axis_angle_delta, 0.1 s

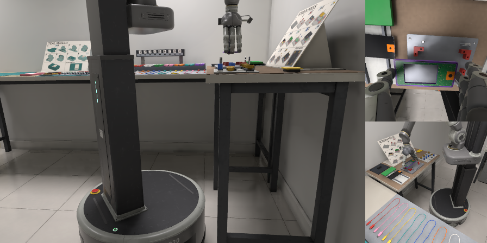R 506 -38 938, 0 0 -100, -60 -80 0, 145, tips 0 -86 177, 30 101 174, 0 82 179, -30 99 175. Base. Camera -380 -998 909, 51 82 -26, 85 -53 -2

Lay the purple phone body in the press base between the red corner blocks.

position: -1.7 -4.1 -1.5; rotation: -0.61 0.35 -0.71 0.7; gripper: 13.0; thumb: 0.0 1.0 0.3; index: 0.0 -0.2 0.1; middle: 0.0 -1.5 0.3; ring: 0.0 0.0 0.0
base: 0.0 0.0 0.0
